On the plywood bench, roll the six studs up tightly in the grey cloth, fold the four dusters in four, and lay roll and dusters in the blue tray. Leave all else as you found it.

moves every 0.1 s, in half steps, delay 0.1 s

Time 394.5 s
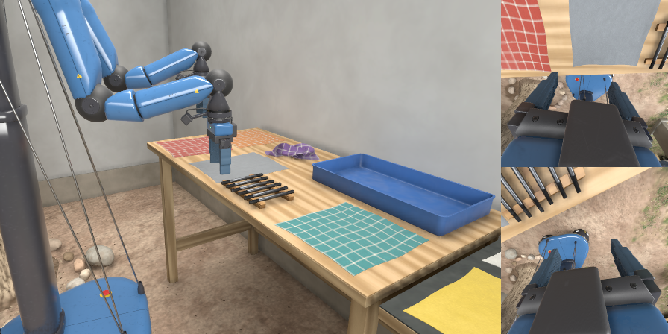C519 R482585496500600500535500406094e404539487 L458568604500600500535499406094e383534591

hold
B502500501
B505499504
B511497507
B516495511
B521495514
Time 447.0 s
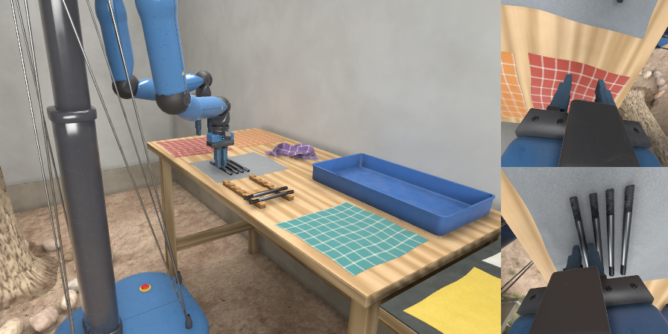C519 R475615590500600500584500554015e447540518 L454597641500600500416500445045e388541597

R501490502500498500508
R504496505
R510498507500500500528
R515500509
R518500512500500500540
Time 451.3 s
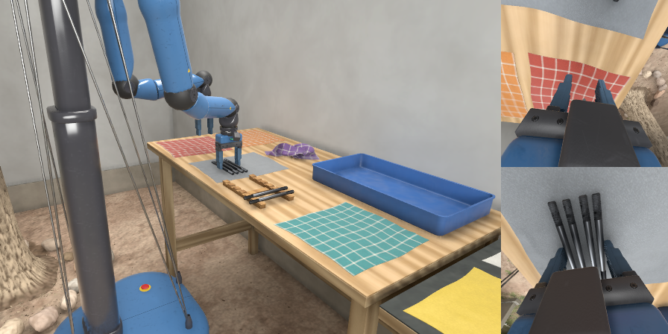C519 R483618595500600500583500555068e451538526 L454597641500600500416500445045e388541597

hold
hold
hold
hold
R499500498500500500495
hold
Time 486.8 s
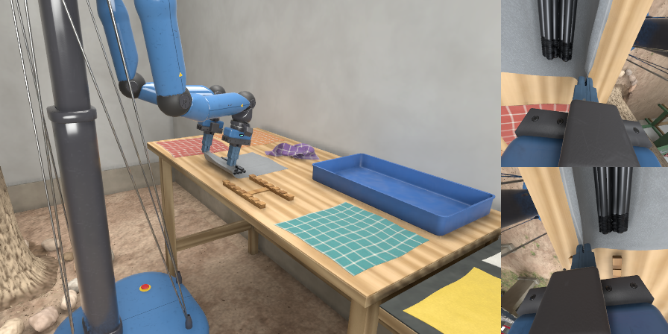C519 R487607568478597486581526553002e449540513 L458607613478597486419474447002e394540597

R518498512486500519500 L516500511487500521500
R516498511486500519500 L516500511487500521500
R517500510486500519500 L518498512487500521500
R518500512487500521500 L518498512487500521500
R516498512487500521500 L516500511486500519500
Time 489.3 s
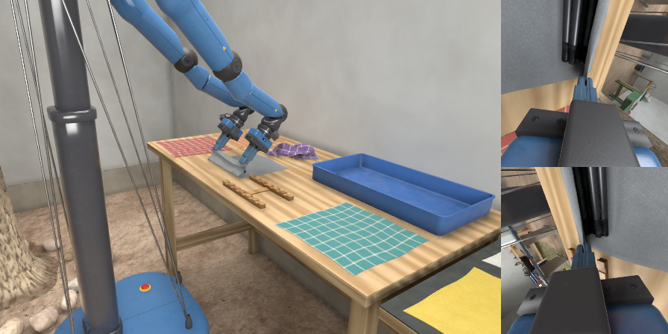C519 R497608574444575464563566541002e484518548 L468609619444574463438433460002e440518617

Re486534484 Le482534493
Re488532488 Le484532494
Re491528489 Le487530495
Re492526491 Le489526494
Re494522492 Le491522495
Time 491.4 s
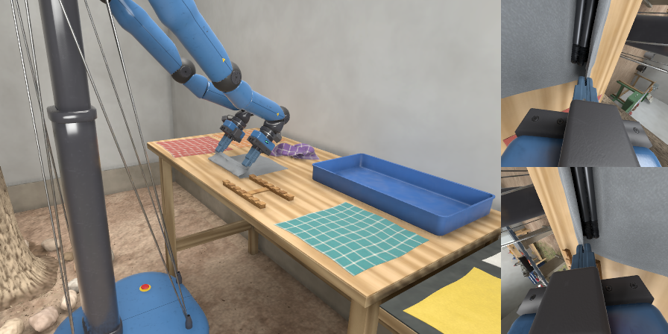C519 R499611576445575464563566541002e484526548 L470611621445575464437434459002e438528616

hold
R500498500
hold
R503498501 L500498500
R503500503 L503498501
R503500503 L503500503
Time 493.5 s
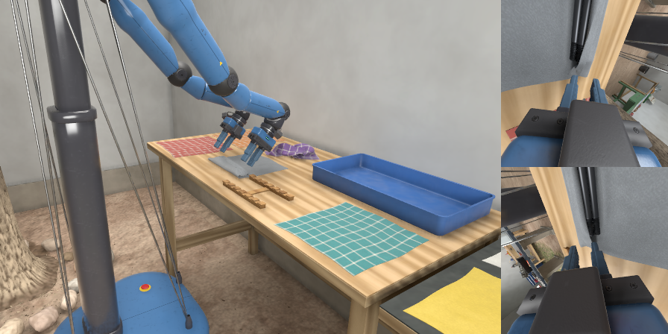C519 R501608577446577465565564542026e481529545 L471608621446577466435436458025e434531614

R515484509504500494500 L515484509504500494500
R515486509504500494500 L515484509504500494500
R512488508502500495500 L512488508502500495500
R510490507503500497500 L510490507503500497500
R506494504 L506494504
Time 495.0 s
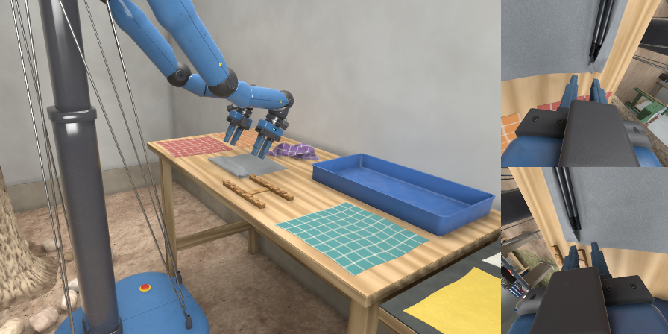C519 R511604583460588474574548548027e481530544 L482604628460588474426452452025e434531615

R532506519511500484500 L534506522511500484504
R535506520510500483500 L534506522512500482500
R535506520510500483500 L534506522512500482500
R535506520512500482500 L534508522511502484500
R533508520512500484503 L533508520511502484500
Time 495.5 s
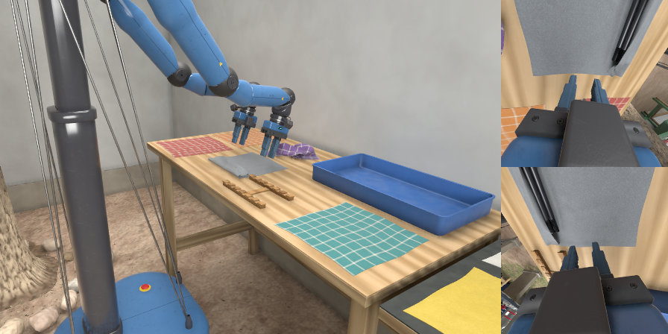C519 R521605589474595483580531552029e481530544 L491605634474595484420470448029e434531615

R530510518511500484500 L530508519510500483500
R529508516509500485500 L528508518511500484503
R526508515507500486500 L524508516510500487500
R523508514508500488500 L523508514508500488500
R517510510507500490500 L518508512506500489500
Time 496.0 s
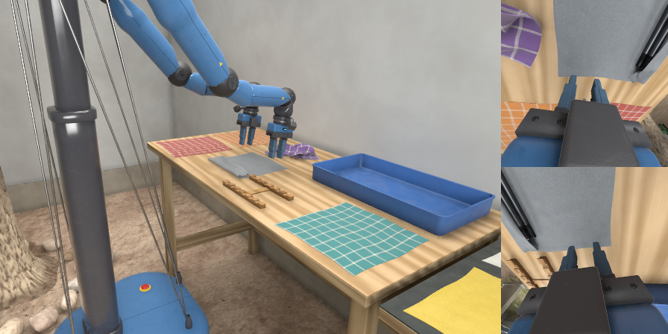C519 R529608593488599492583514554032e482530544 L500608640488599493417486446029e435531615

R512510508505500491500 L513508510505500491503
R509512505504500494500 L509512505504500494500
R506514504505500496500 L506514504504500494500
R506516504504500494500 L506516504
R505520502502500495500 L503520503503500497500
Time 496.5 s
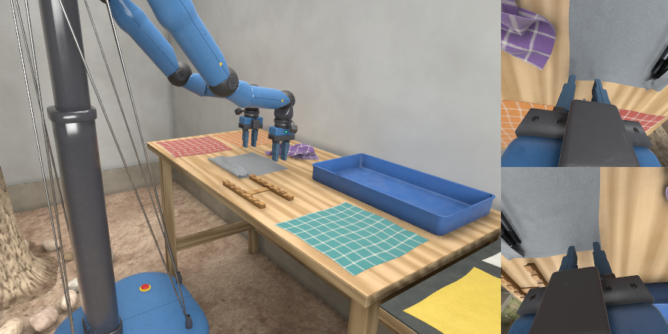C519 R533611595495600496584507554032e482530543 L503611642495600497416494446032e434531615

R503520503503500497500 L506520504502500495500
R504520505503500497500 L503522503503500497500
R503520503503500497500 L503518503503500497500
R503518501 L503518501
R503514501 L503516501501500497500
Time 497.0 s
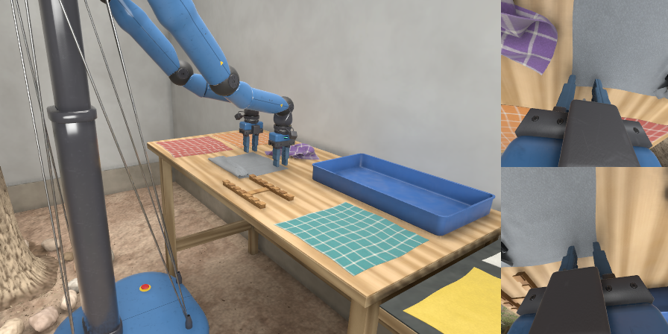C519 R534617597499600499584501554032e482529544 L505617643499600500416499446032e436530615

R503510501501500497500 L500512500
R500506500
L500502500500500500497
hold
L500502500
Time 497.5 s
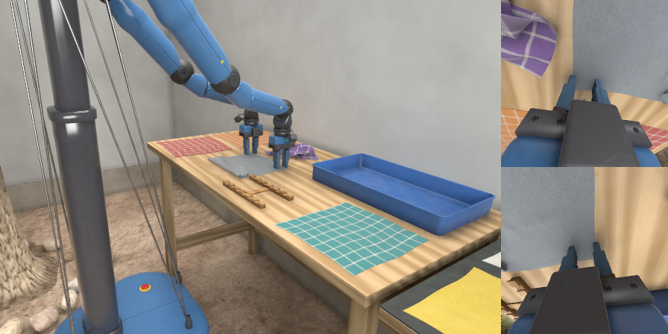C519 R535619597500600500584500554032e483528545 L505619643500600500416500446032e437529616

L500502500500500500508
hold
hold
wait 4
R497504497499500503493 L497502499500500500494
R494504496499500503490 L495502498500500500490
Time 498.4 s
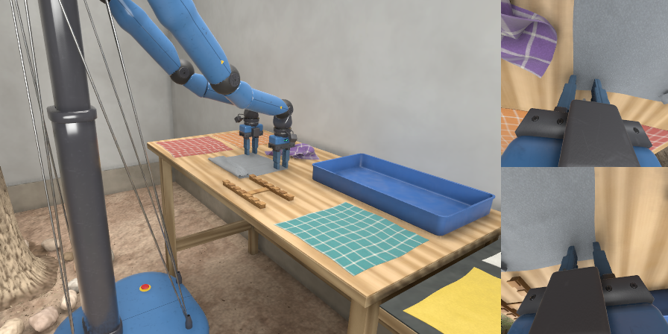C519 R535619597500600500584500554032e483528545 L505619643500600500416500446030e437529616

R493504494 L494502496
R491504495500500500500 L494502496501500502490
R491504495500500500493 L494502496
R493504494498500501490 L494502496500500500490
R493504494 L494502496500500500490
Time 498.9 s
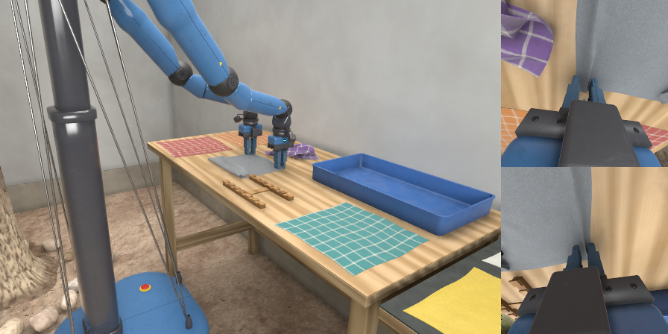C519 R534619596500600500584500554015e481530544 L504619642500600501416500446020e435530615

R493504494500500500494 L495502498498500501490
R491504495501500502494 L494502496498500501492
R490504493499500503495 L491502495500500500495
hold
hold
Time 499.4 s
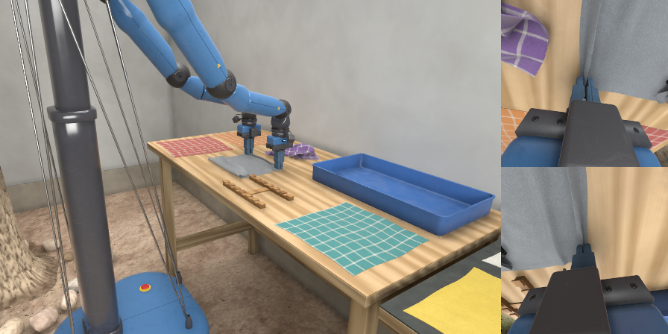C519 R532619595500600500584500554002e480532542 L502619641500600500416500446007e433532614

R497504497
hold
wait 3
R497498497500500500500 L497496499
R494492496501500497500 L495490498502500499500
R491480495502500495500 L493480494503500497500
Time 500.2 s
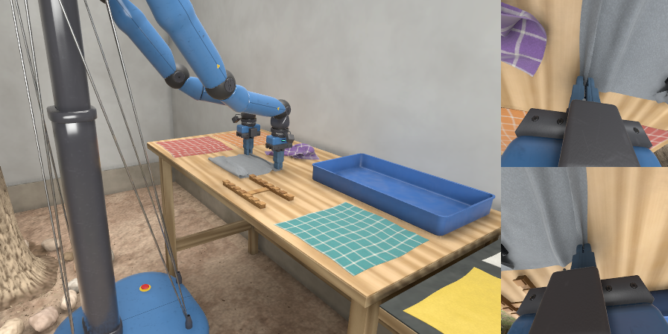C519 R532619595500600500584500554002e479532542 L502619641500600500416500446007e432533613

R490470493504500494500 L490470493504500494500
R488466492504500494500 L486466493506500493500
R485464491504500494500 L484464489506500493500
R484466489504500494500 L484466489504500494500
R484470489506500493500 L484468489503500492500
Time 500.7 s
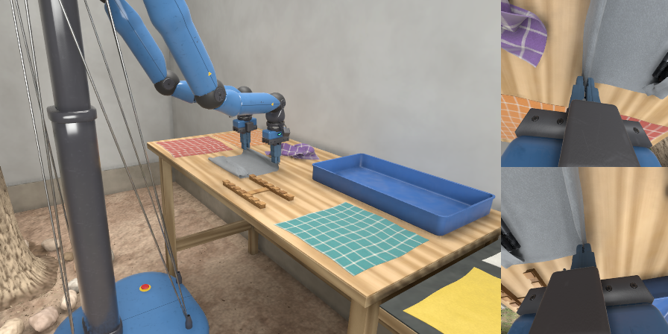C519 R529611593505600503584494554002e471539534 L499611639505600504416507446007e422540609

R482472488505500491500 L481472486503500492500
R478472484503500492500 L476472484504500494500
R471470480504500494500 L470472482506500493500
R466472478506500493500 L466472478506500493500
R462474477505500491500 L463474475506500493500
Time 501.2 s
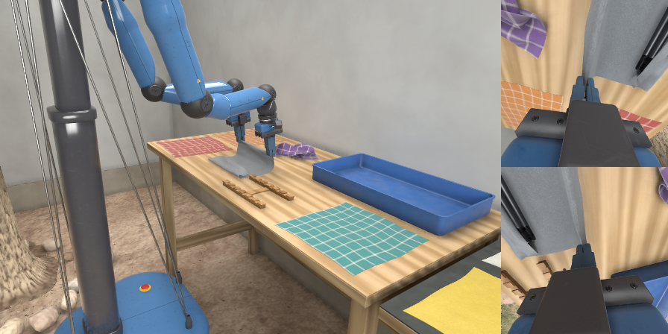C519 R523603589512599508583485554002e462545525 L493603635513599508417515446007e410545604

R461478476505500491500 L460476474505500491500
R460484474504500494500 L461484476505500491500
R461490476504500494500 L461490476504500494500
R463496475506500493500 L463496475504500494500
R463500475506500493500 L463500475506500493500
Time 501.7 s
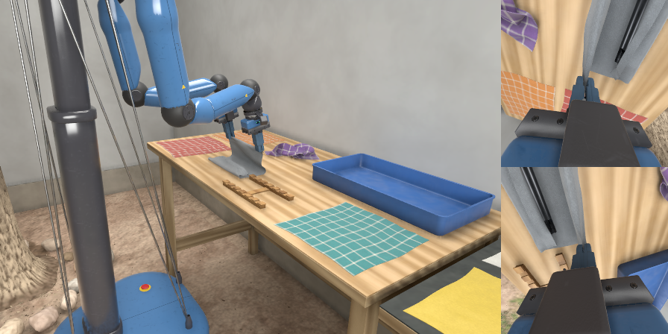C519 R512597582520597513582477553002e450549514 L482597628520597513418524447007e394549598

R461504476503500492500 L461504476506500493500
R461504476503500492500 L460506474504500494500
R460506474506500493500 L461506476504500494500
R462508473506500493500 L461506476503500492500
R464508477504500494500 L464508477503500492500
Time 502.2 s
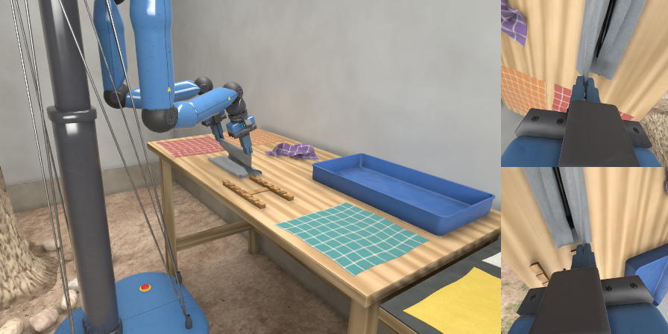C519 R501598575526595517580469552002e439549501 L471598621526595518420531449007e379549593

R464508478504500494500 L466510478504500494500
R467512480504500494500 L467512480505500496500
R470514481 L467514480503502497500
R470516481503500497500 L470516481502502495500
R471522480504500494500 L472520482502500495500
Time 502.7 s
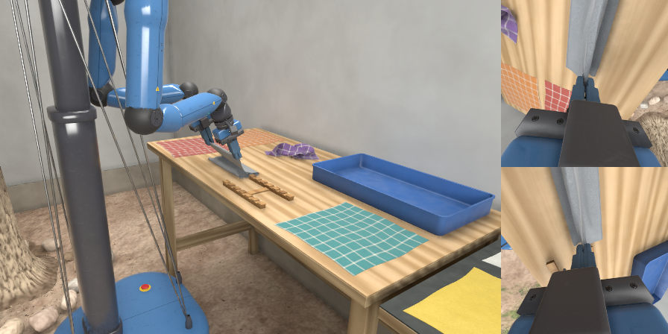C519 R492601569531593520578463550002e433548489 L462601615531593521422538450007e364547592

R472524482 L473522483502500495500
R475522483503500497500 L475522483503500497500
R478520485 L477522486
R479520487 L479522487501500497500
R483520490 L482520488
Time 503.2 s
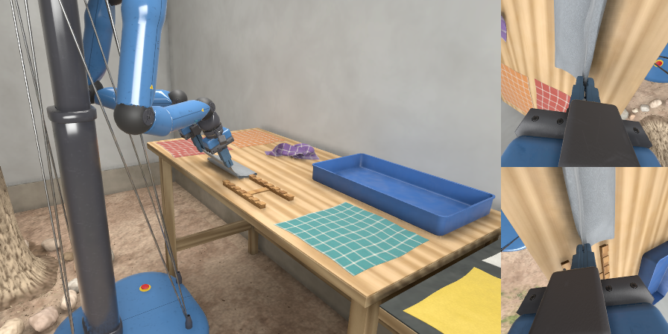C519 R485607564535591523576459549002e430545479 L455607611535591523423542451007e355545593

R484518489 L484516489
R487516490 L485516491
R487516490 L488516492
R489512494 L490512493
R494508496 L494508496
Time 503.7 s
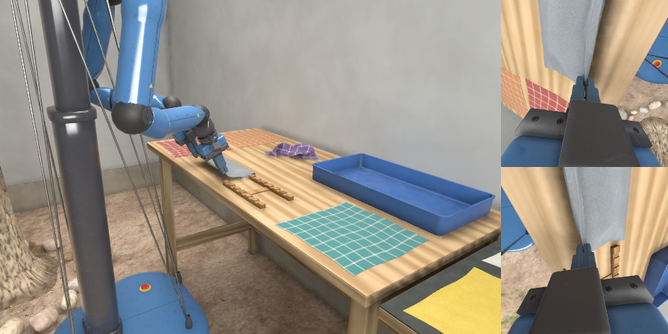C519 R480612562535591523577459549002e430544476 L450612608536591523424543451007e351544595

R497506497 L497506497
L497502499
hold
hold
hold
R499500498501500497500 L499500498
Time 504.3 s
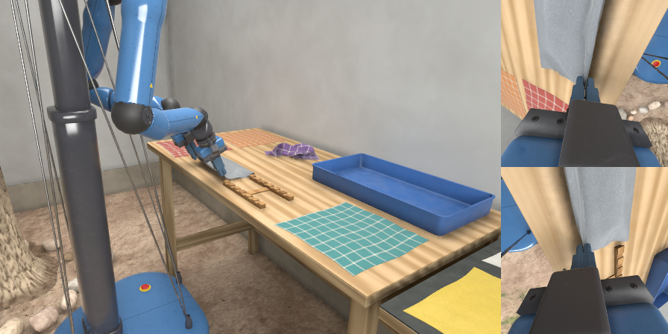C519 R479613561535591523577459549002e430544475 L449613607536591523424543451007e350543595

R497502497 L497502497
R494502496500500500500 L494504496
R494502496 L491504495
R494504496 L491504495
R491504495 L491502495
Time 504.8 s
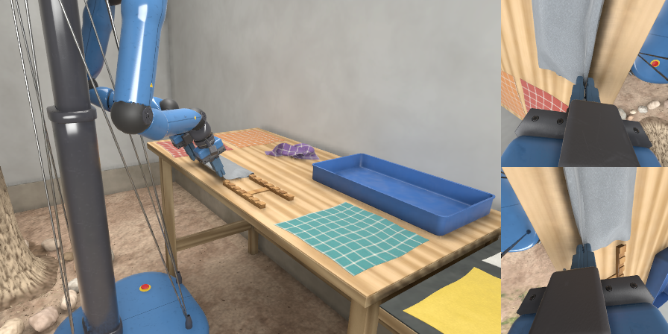C519 R478614560535591523576458549002e430544474 L448614606536591523424542451007e349543596

R494504496 L493502494
R497502497 L494502496
hold
hold
hold
R497502499 L500502500
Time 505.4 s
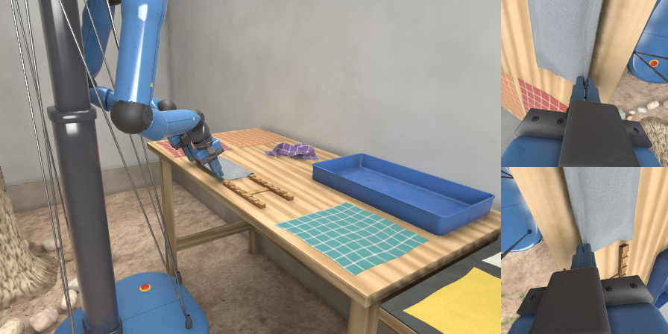C519 R477615559535591523576458549002e431543473 L446614605536591523424542451007e348542597

R497502497 L497502499
R497502497 L497502497
R497502497 L495502498
R497504497 L495504498
R497502497 L497504497
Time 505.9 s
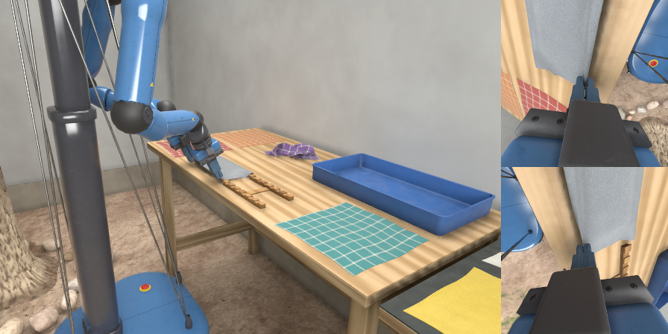C519 R476615559535591523576458549002e431543472 L446615605536591523424543451007e348542597

hold
R500500500
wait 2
R503498501500500500510 L501498502500500500505
R504496505500500500519 L503496503500500500513
R507496506 L506494504
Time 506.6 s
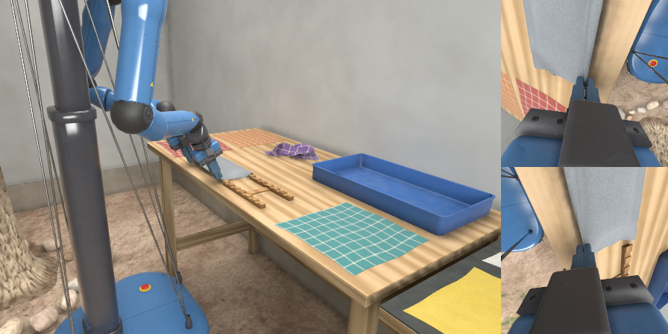C519 R476616559535591523576458549002e431543472 L445616605536591523424543451007e347542597

R509496505500500500524 L506494504500500500519
R506496504 L506496504
R503496503
hold
R500498500 L500498500
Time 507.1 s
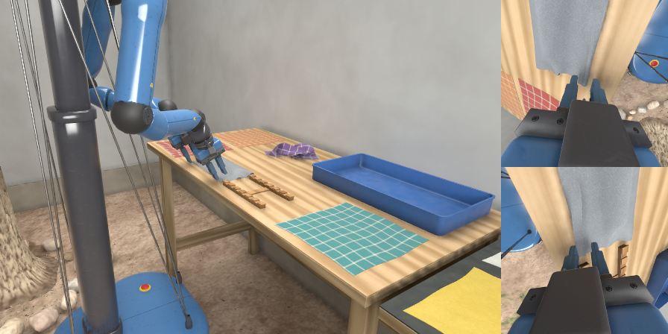C519 R478615560535591523576458549026e431543473 L447615606536591523424542451026e348542596

R500494500 L500494500501500502500
R497490499498500501500 L499488498499500503500
R497482497497500503500 L499480498497500503500
R497476497498500505500 L497476497497500503500
R497474497498500505500 L495474498498500505500
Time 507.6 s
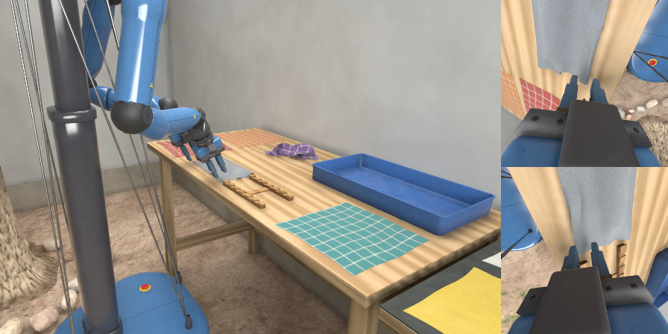C519 R477612560534591522577460550026e431543473 L447612605534591522423541451026e348543596

R497474497496500506500 L495474498496500506500
R497480497496500506500 L497480497496500506500
R498486501496500506503 L500486500496500506503
R503492503494500507500 L506492504495500509500
R512496508493500510511 L511498506493500510511
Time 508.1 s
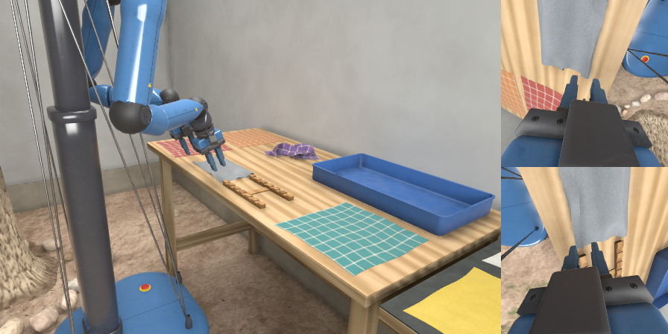C519 R476607559529594519579465551026e430544474 L446606605530593520421536450026e349543595

R519500514494500511500 L518500512493500510500
R525500517492500512522 L526500515492500512511
R530500519490500513500 L532500519491498515500
R536500522490500513512 L538502523491498515512
R539500524489500514500 L542500525491500515500
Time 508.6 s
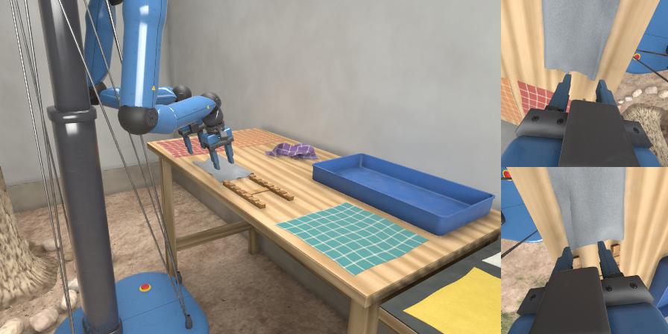C519 R482606563519597512582478553048e432547486 L451606608519597512418523447048e361547592

R540500526489500516511 L542498525491500515511
R540500526491500515500 L541498524491500515500
R536498523492500512508 L538500523490500513508
R531498521493500510500 L533500520494500511500
R527498517493500510503 L530498518495500509503
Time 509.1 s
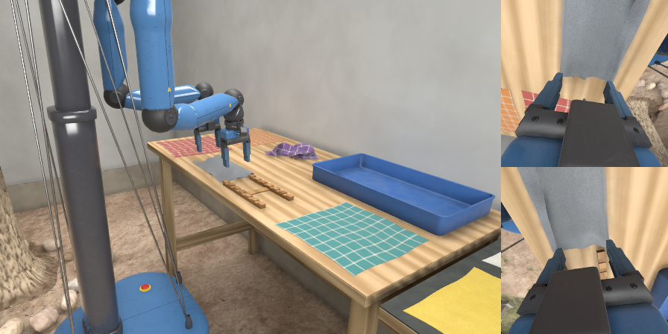C519 R492606569506600504584492554077e442549504 L462606614507600504416508446077e382549594

R520498511 L521498513496500506500
R512500508497500503500 L512500508497500503500
R504504505 L505504502
R501508502 L502508499
R499516498 L500516500
